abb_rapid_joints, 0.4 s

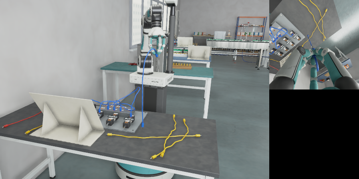R joints -28 14 72 1 79 22, 581 282 1322, 22 13 -97, 97 8 23, 11, tips 0 -10 144, 9 -2 146, 8 10 144, -12 13 145, -12 -5 146. Torso joints 704. Base. Camera 1888 733 1499, -87 -40 -29, -42 91 1
MoveAbsJ [-28.0,14.2,72.3,0.7,78.7,22.3], vmax, fine, tool0;
g_MoveTo 11.0;
Set_thumb [0.0,-9.7,143.6];
Set_index [8.7,-2.4,145.6];
Set_middle [8.3,10.3,144.2];
Set_ring [-12.0,12.9,144.5];
Set_little [-11.7,-5.3,145.7];
Set_torso [703.8];
Set_base [0.0,0.0,0.0];

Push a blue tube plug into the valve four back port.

MoveAbsJ [-33.0,-2.4,89.0,0.8,78.1,15.5], vmax, fine, tool0;
g_MoveTo 9.3;
Set_thumb [0.0,8.4,131.0];
Set_index [-22.0,7.3,118.9];
Set_middle [-10.3,-13.5,121.5];
Set_ring [7.4,-10.7,122.6];
Set_little [18.2,6.4,119.4];
Set_base [-0.2,-0.2,0.0];
